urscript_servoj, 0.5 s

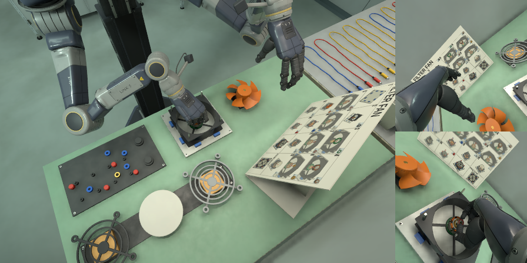R joints 16 52 -71 107 27 -89 51, 443 41 42, -3 6 -100, 94 35 0, 6, tips 18 32 106, 18 61 108, 7 45 63, -10 42 56, -22 42 51. L joints 34 71 -32 98 42 -115 23, 527 244 241, 0 0 -100, -100 0 0, 96, tips 15 12 123, 21 -106 124, 4 -106 125, -13 -107 122, -28 -104 102. Torso joints 550. Base. Camera 785 -153 680, -40 24 -88, 51 86 0
servoj([0.2709, 0.9022, -1.2437, 1.8617, 0.4685, -1.5611, 0.8960]) # right
rq_move(239) # right
set_thumb([0.018, 0.032, 0.106]) # right
set_index([0.018, 0.061, 0.108]) # right
set_middle([0.007, 0.045, 0.063]) # right
set_ring([-0.010, 0.042, 0.056]) # right
set_little([-0.022, 0.042, 0.051]) # right
servoj([0.5926, 1.2473, -0.5536, 1.7093, 0.7280, -2.0143, 0.4047]) # left
rq_move(0) # left
set_thumb([0.015, 0.012, 0.123]) # left
set_index([0.021, -0.106, 0.124]) # left
set_middle([0.004, -0.106, 0.125]) # left
set_ring([-0.013, -0.107, 0.122]) # left
set_little([-0.028, -0.104, 0.102]) # left
set_torso([0.550])
set_base([0.000, 0.000, 0.0000])

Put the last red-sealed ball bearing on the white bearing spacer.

servoj([0.2930, 0.8710, -1.2570, 1.8590, 0.4547, -1.5257, 0.8886]) # right
rq_move(255) # right
set_thumb([0.018, 0.039, 0.103]) # right
set_index([0.019, 0.053, 0.104]) # right
set_ring([-0.011, 0.043, 0.056]) # right
set_base([0.000, 0.000, -0.0002])
